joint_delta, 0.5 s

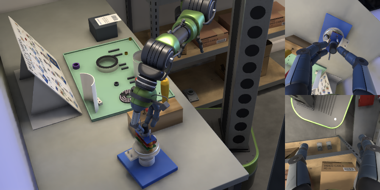R joints 20 -11 38 -22 -58 -30, 116 -246 655, 6 15 -99, 91 40 12, 126, tips 0 -75 146, 12 74 147, -12 74 147. L joints 65 20 80 10 -63 164, 339 731 1040, -2 -2 -100, 64 77 -3, 24, tips 0 21 146, 12 -20 147, -12 -19 147. Torso joints 839. Base. Camera 298 1639 1902, 4 -77 -63, -100 -1 -4

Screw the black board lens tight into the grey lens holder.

Ri500500500m500500500 L497498504485504522489t500495499i500507500m500505500 B500500500
